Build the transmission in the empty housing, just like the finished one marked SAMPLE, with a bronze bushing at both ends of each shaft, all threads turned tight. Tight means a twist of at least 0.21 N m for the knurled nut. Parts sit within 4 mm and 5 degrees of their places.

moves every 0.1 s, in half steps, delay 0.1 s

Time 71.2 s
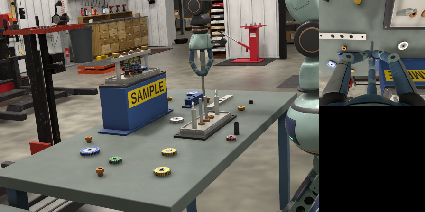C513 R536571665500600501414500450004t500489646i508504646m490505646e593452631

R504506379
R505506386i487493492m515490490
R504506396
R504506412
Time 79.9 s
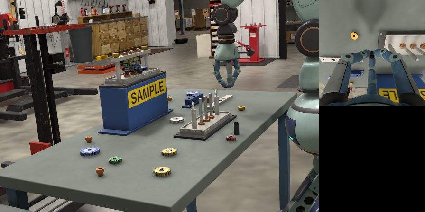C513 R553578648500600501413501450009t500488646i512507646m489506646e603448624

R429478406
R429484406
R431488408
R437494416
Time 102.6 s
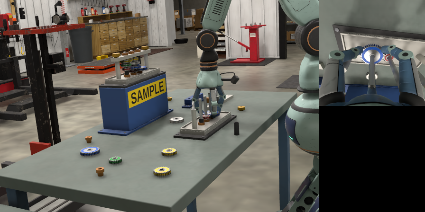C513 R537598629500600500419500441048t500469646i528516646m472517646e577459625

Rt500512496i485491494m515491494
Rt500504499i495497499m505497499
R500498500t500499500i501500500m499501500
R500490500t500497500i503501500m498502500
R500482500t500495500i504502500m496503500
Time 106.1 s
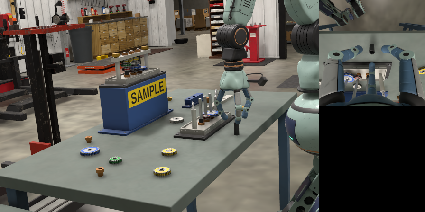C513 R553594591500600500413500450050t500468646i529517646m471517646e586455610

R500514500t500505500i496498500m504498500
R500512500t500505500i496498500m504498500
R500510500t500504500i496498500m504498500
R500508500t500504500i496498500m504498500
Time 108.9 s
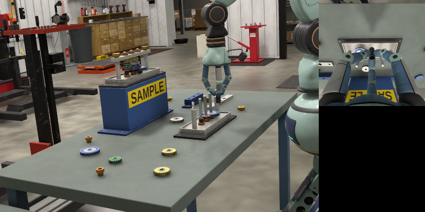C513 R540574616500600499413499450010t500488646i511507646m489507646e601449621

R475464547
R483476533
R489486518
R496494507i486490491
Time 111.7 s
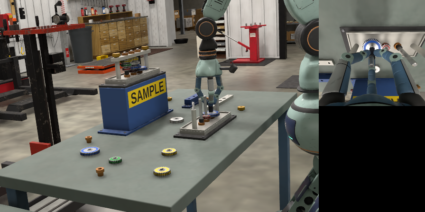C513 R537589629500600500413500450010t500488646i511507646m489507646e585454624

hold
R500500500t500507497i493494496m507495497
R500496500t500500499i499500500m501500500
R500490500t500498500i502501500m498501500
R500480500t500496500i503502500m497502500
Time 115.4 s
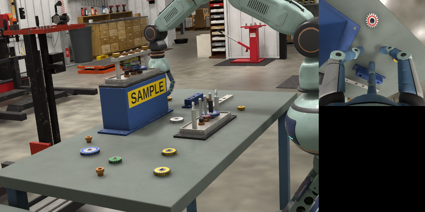C513 R491594708499600498543502590043t500470646i525515647m475515646e555495664

R429506519488500505500
R427506510485500509500
R446508492483500510500
R470510474483500508500
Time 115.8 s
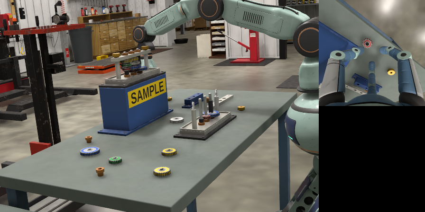C513 R477596710495599488542513590043t500470646i525515647m475515646e549513669

R485508471488500507500
R493506478493500504500
R499502487495500503500
hold
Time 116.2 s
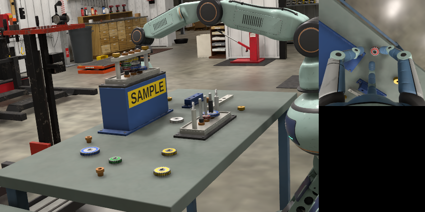C513 R475597705491598481542521588043t500470646i525515647m475515646e549513668

R500500500
hold
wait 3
R500508500
R498516500
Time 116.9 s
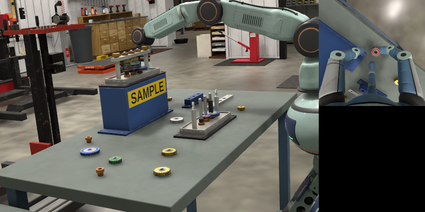C513 R475597705491598481542521588043t500470646i525515647m475515646e549513669

R496524499
R497528497
R497526497
R499520498
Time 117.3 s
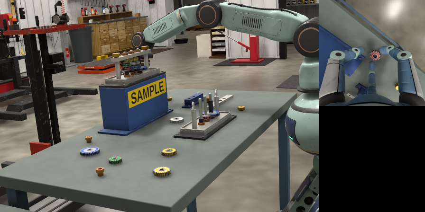C513 R474603704491598481542521588043t500470646i525515647m475515646e548517669

hold
hold
Rt500505500i496498500m503498500
hold
Ri496498500m503498500
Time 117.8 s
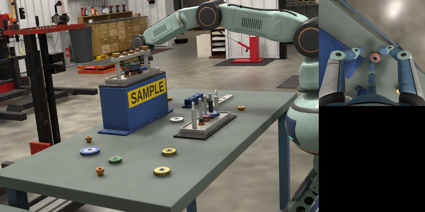C513 R474604704491598481542521588039t500473646i524514646m476514646e547517669

R500502500t500505500i496498500m503498500
Ri496498500m503498500
Rm503498500
Rt500499500i500500501m501500500
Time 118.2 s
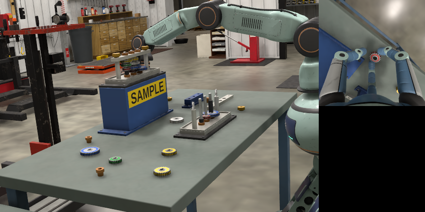C513 R474604704491598481542521588030t500478646i520511646m479512646e547517669

Rt500503499i497498499m504498499
Rt500506498i493496497m507496497
Rm507496497
Rt500505498i492496497m507497497
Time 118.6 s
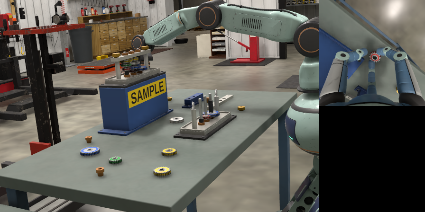C513 R474604704491598481542521588024t500482645i518509646m481509646e547517669

hold
hold
R500496502t500494503i500503502m502502502
R500490508i501504502m502503502
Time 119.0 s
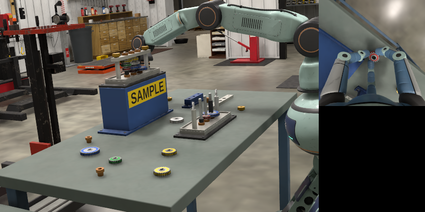C513 R474604704491598481542521588021t500485644i518508646m481508645e547517669

R503488519i500504501
R511488528m503501500
R529492522
R543496511i498500499m503500499
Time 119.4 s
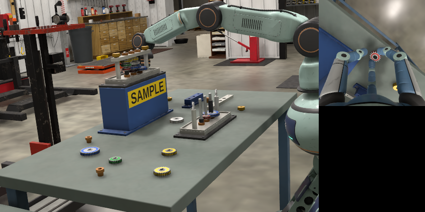C513 R476602709491598481542521588028t500480647i520512648m481512648e549516671

R543502494i497499499m503499499
R536508489
R521512491i497499499
R507512496i496498498m504499498
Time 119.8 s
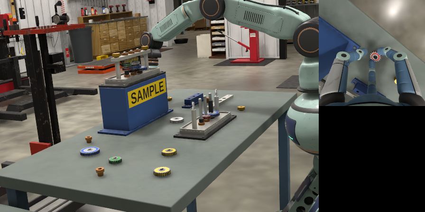C513 R484603708491598481542521588028t500480647i520512648m481511648e552507670

R500508498
Ri496498498m504499498
hold
Rm504499499
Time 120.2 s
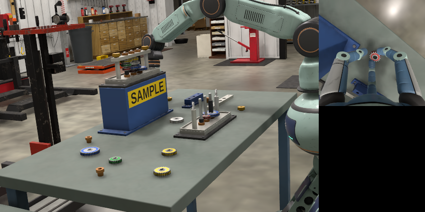C513 R485604707491598481542521588027t500479647i519511647m482511647e552507670

Ri495499499
Rt500496500i498501499m500501499
Rt500491500i504504499m494504499
Ri506505499m493505499
Ri506505499m493505499
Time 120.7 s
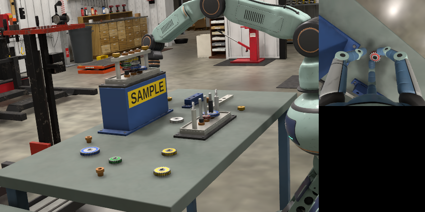C513 R485604707491598481542521588034t500474647i520512646m479512646e552507670

Ri506504500m494504500
hold
Ri503502501
Ri502501501m498501501
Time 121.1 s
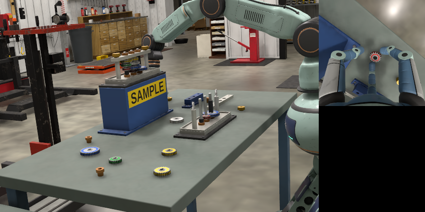C513 R485604707491598481542521588046t500471647i526516646m473516645e552507670

hold
Rm499500502
Ri501500502m500500502
hold
R500496502i501499501m500499501
R501488502
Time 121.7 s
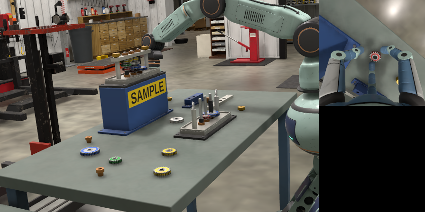C513 R485603707491598481542521588046t500471647i527516647m473516647e552507670

R501470504502500500500i499499500m501499500
R503456505504500499500
R501458504510500494500
R500470502517500492500
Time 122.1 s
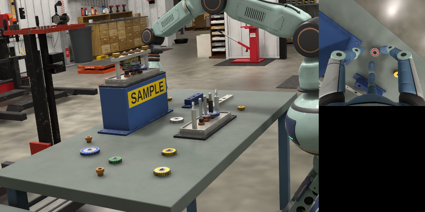C513 R485596709493599485542517589044t500471647i527515647m474515647e553503669

R498482501519500490500
R500488502519500490500
R500492500514500493500
R500494500509500496500
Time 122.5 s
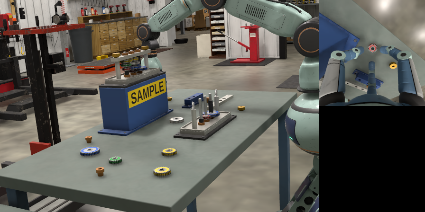C513 R485593709499600498543503590044t500471647i526515647m474515647e552499664

R500500500505502497500
R500502500502504499500
R500502500500510498500
R500502500500516500500
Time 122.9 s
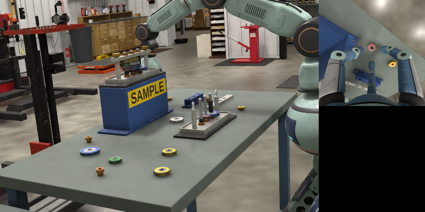C513 R485593709500600500546500589044t500471647i526515647m474515647e552499664

R500502500500522500500
R500502500500528500500
R500502500500530500500
R500502500500530500500
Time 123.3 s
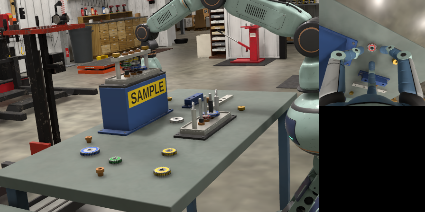C513 R485593709500600500563500578044t500471647i526515647m474515647e552500664

R500502500500528500500
R500504500500522500500
R500506500500514500500
R500508500500508500500
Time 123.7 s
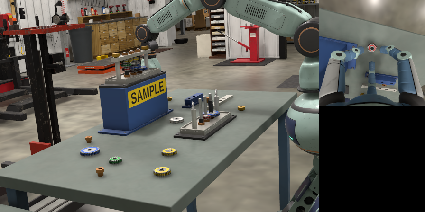C513 R485594709500600500575500566044t500471647i526515647m474515647e552500664

R500508500
hold
hold
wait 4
R500520500t500506500i494497500m506497500
